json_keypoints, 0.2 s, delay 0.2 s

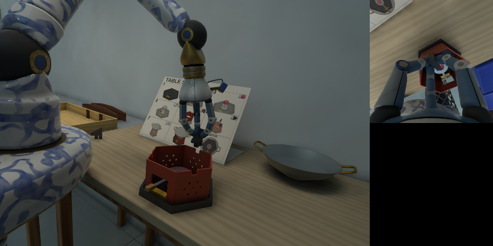R 316 -314 143, 7 -15 -99, -96 -29 -2, 8, tips 0 -11 145, 15 9 147, -7 2 145. Base. Camera -245 -469 312, 92 32 -24, 35 -93 10
{"arm": {"points": [308.6, -295.7, 261.6, 330.0, -309.9, 143.5, 303.0, -317.9, 143.0], "thumb": [0.0, -10.9, 144.9], "index": [15.1, 9.2, 146.6], "middle": [-7.4, 1.6, 144.5]}, "base": [0.0, 0.0, 0.000]}

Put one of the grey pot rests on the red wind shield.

{"arm": {"points": [312.5, -299.7, 250.7, 329.0, -312.5, 132.1, 309.7, -317.7, 131.7], "thumb": [0.0, -8.0, 143.8], "index": [2.1, 0.2, 139.6], "middle": [1.6, 5.6, 141.5]}, "base": [0.2, -0.2, 0.000]}
